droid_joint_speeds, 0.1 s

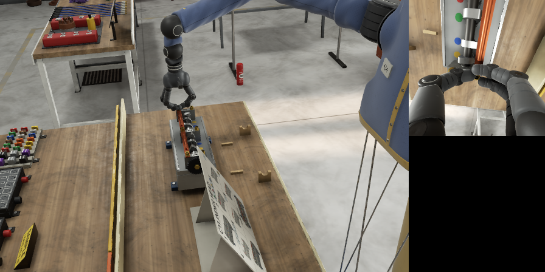R joints 102 64 -116 90 -76 5 111, 740 -611 175, 0 0 -100, 100 6 0, 0, tips 0 -14 160, 15 0 155, -15 13 162. Torso joints 811. Base. Camera 873 1090 1081, -12 -84 -52, -98 17 -5

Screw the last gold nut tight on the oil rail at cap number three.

[-0.05, 0.00, 0.07, -0.02, -0.02, -0.01, 0.42, 1.00, 0.000, 0.000, 0.000, 0.000, 0.000, 0.000, 0.000, 0.000, 0.000, 0.002, 0.000, 0.000, 0.00]
